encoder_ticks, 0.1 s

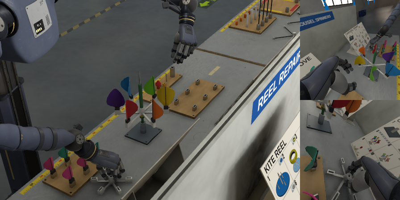R joints 32 54 -82 101 14 -30 50, 424 -205 30, 0 0 -100, 87 50 0, 15, tips 15 31 124, 23 61 125, 6 61 125, -10 40 61, -21 40 55. L joints 74 57 -87 77 128 -63 -42, 532 261 271, -35 -25 -90, -57 82 -1, 33, tips 15 -22 124, 24 -71 125, 7 -71 126, -10 -40 66, -21 -40 59. Torso joints 785. Base. Camera 983 -1290 1139, -29 78 -55, 95 31 -5
2414,2667,1119,3200,2205,1706,2621,15,15,31,124,23,61,125,6,61,125,-10,40,61,-21,40,55,2886,2692,1057,2920,3506,1332,1571,33,15,-22,124,24,-71,125,7,-71,126,-10,-40,66,-21,-40,59,785,0,0,2048

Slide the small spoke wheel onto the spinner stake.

2415,2671,1119,3207,2207,1702,2621,0,16,37,122,23,58,125,6,58,124,-10,40,58,-21,39,54,2886,2693,1058,2920,3506,1332,1570,33,15,-22,124,24,-71,125,7,-70,126,-10,-40,66,-21,-40,59,785,0,0,2048
